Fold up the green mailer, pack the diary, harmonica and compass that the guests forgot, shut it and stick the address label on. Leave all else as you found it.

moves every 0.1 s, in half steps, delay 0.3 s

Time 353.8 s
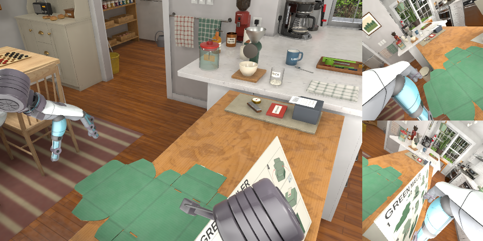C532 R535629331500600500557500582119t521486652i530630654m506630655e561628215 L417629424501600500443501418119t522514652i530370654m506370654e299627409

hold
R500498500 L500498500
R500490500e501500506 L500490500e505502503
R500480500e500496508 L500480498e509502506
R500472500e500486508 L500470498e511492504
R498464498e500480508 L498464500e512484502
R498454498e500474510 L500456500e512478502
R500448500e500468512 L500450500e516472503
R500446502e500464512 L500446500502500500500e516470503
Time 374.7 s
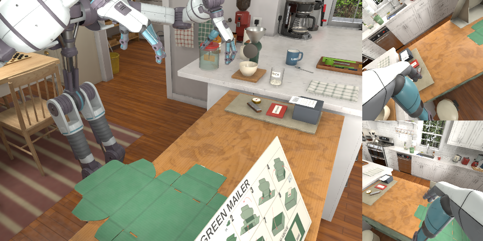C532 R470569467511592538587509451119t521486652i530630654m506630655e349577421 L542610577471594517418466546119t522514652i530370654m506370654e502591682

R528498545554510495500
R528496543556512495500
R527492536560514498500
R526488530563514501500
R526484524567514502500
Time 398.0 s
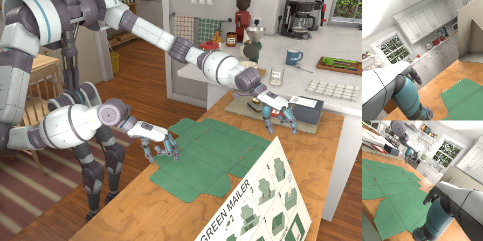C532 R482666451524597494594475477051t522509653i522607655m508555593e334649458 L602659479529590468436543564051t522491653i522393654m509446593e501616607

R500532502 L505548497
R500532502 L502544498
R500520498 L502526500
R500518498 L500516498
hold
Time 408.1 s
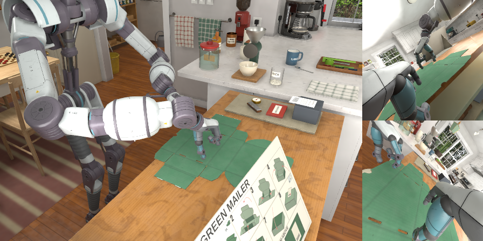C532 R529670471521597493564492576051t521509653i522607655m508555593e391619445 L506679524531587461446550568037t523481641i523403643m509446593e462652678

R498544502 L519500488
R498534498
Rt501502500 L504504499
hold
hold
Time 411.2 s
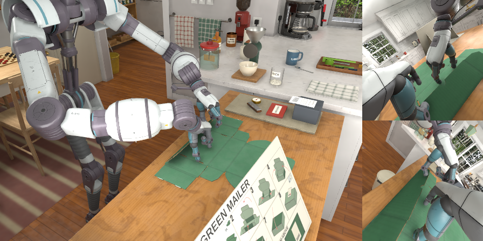C532 R522677477517598491552499585052t520508653i520607654m508554584e392621446 L531666508518596477441529575034t522479640i523403643m509446593e489636654

L456538526489500492500t501502501
Rm500500502 L481522512
hold
hold
Ri501500500 L503506496
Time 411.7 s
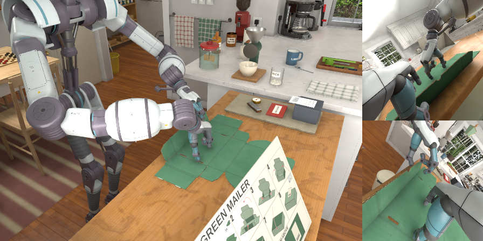C532 R522677477517598491552499585052t520508653i520606654m508554589e392621446 L515669518527590467444543571035t522480640i523403643m509446593e476644669

hold
Rm500500501
L503508496
L501510496
hold
hold
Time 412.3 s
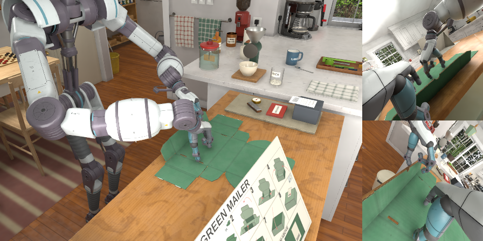C532 R522677477517598490552499585052t520508653i520606654m508554591e392621446 L515670519527590466444543570036t522481641i523403643m509446593e476645670

L527510516505504505500
L548518534512508509500
L559522543514510511500e544434534
L557522540514510511500e541436529
L559520541514508511500e536440524
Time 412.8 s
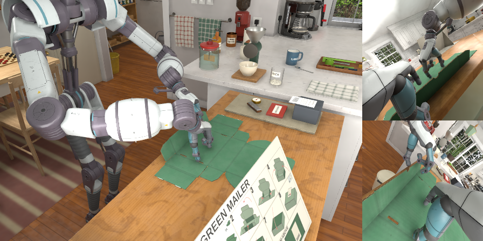C532 R522677477517598490552499585052t520508653i520607654m508554591e392621446 L516672520526591467444542572036t522481641i523403643m509446593e476644671

L556520536512510509500e533444517
L547508510507516506500
L538494485503522505500
L528488475502528502500
L522490474500534500500
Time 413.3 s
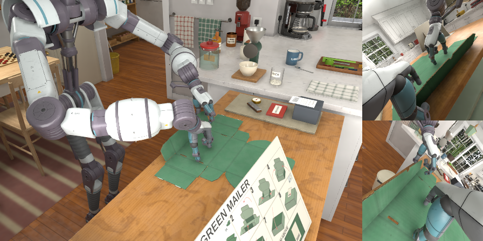C532 R522677477517598490552499585052t520508653i520606654m508554591e392621447 L530676532516596477448528581036t522481641i523403643m509446593e487627678

L516492473500538500500
L514492472500538502500
L508492469500536502500
L505492468502536502500
L499494465502538502500
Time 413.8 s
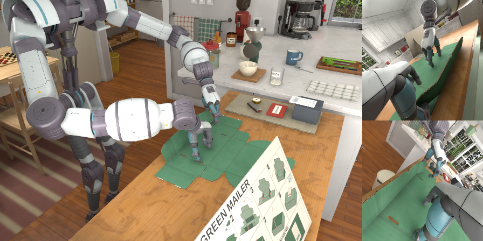C532 R522677477517598490552499585052t520508653i520606654m508554591e392621447 L536674527509597475472526593037t523481641i523403643m509446593e497614673

L495494464501538504500
L491496465501538504500
L488496467501538504500
L484498468501538504500
L480498469501538504500
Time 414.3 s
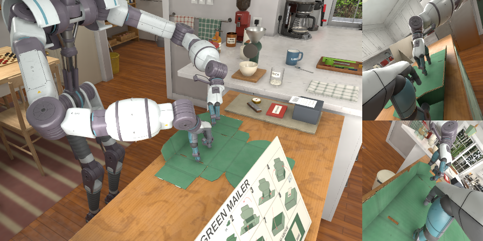C532 R522677477517598490552499585052t520508653i520606654m508554591e392621446 L536671519499597474505526597037t522482641i523403643m509446593e502610662

L475500472501536504500
L473502474504534503500
L464508474503528505500e506500450
L455512472503520505500t501498500
L445522478503510505500
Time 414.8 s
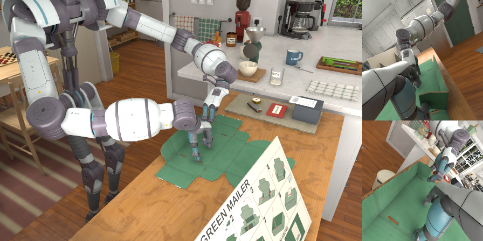C532 R522677477517598491552499585052t520508653i520606654m508554591e392621446 L530669512488596476535526590037t522482641i523403643m509446593e504614646

L448518487502504500500
L479488502494500489500
L517450516486500479500
L544434525485500474500e509466557
L558440526489500475500e511464547
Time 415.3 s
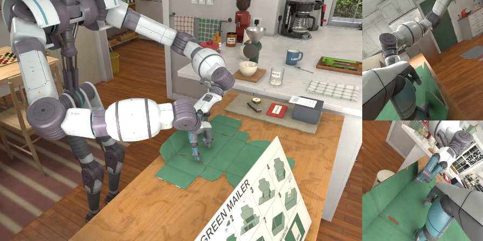C532 R522677477517598491552499585052t520508653i520607654m508554591e392621446 L516672506482596481551526582036t523481641i523403643m509446593e504616639

L576456526497498483500t500501500e512466523
L589476525506498491500e513470499
L599500514509498494500e512476474
L602524501509498496500e512488453
L598542490509498496500e509498437
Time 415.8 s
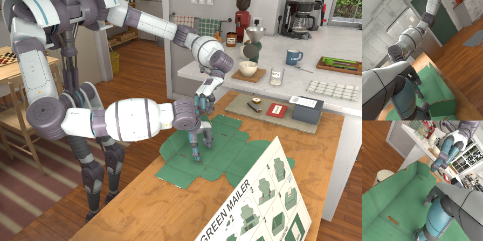C532 R522677477517598490552499585052t520508653i520606654m508554591e392621446 L528656512502596472556522580035t523480641i523403643m509446593e506608650

L593554483507498495500e505502426
L590556478505498495500e501502418
L584558479505498495500e497502414
L561560482e495506427
L537562487505498497500e493512447
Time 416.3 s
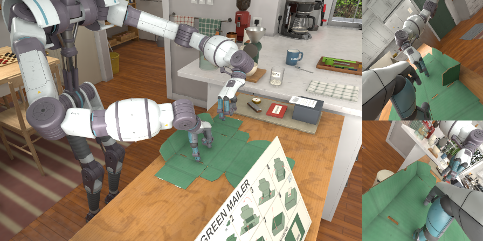C532 R522677477517598490552499585052t520508653i520606654m508554591e392621446 L554662514506597478555514582036t523481641i523403643m509446593e508606637

L518564493e491518465
L505560495e490520480
L500536490500500498500
L493516482
L490514478
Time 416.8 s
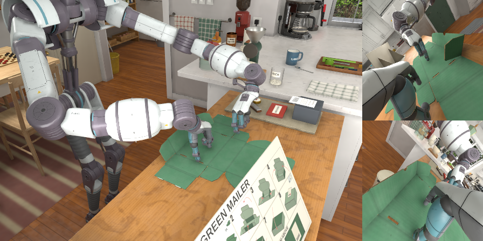C532 R522677477517598491552499585052t520508653i520607654m508554591e392621446 L567677511508598482555511583036t523481641i523403643m509446593e506608619

L490514480t500501501
L495514485
hold
hold
L498516491t500498500
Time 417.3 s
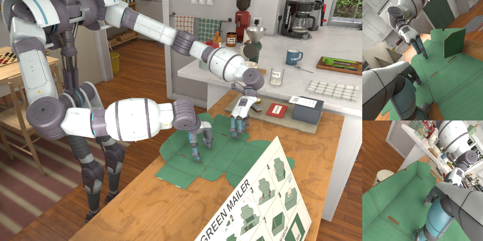C532 R522677477517598490552499585052t520508653i520606654m508554591e392621447 L566680508510598482555509583038t523482641i523403643m509446593e506609617

L498512491t500497500
L499496487t500497500
L499478485t500496499
L496462481
L491458476t499494498
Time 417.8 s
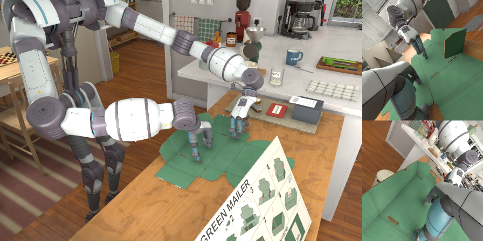C532 R522677477517598490553499585052t519507653i520606654m508554591e392621447 L566680508510598483555509583039t523483642i523403643m509446593e506609617

L484464468t498494498
L481470465e506484493
L486474470497502504500t498493497e505486495
L495478483495502505500
L516484513493502507500
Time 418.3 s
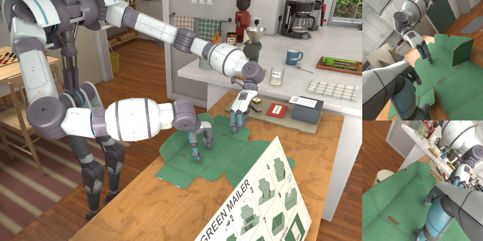C532 R522677477517598490552499585052t520507653i520606654m508554591e392621446 L564670505510598482554509583039t524483643i523403643m509446593e507606618

L534492544488502508500t500501500
L536528552483504513500t501504501
L526560540481504514500
L514552519486502509500
hold
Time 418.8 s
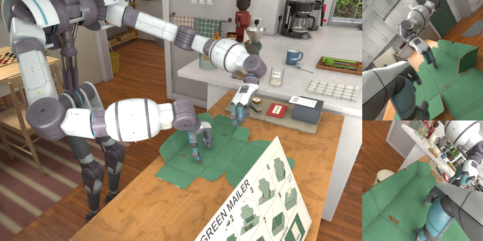C532 R522677477517598490552499585052t520509653i520607654m508554591e392621446 L565663506507597477555515582033t522477640i523403643m509446593e508604621

hold
hold
L502508498502500502500
hold
L503520495497502504500
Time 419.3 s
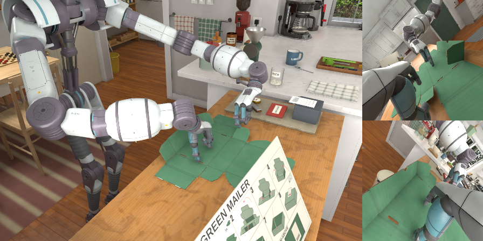C532 R522677477517598490552499585052t520508653i520607654m508554591e392621446 L568670511500594467556527579036t523481641i523403643m509446593e506610621

L500544490491502506500
L489546475491502506500
L478520459e495508483
L474486450507500497500
L470466449516498491500
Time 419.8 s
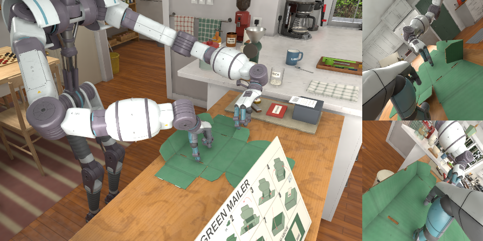C532 R522677477517598490552499585052t520508653i520606654m508554591e392621447 L568674511497593464555531577036t523481641i523403643m509446593e504612617

L467466442517496489500
L464478435517496489500t500500501
L463500433514498493500
L463514433t500499500e494496462
L467536444e489510463
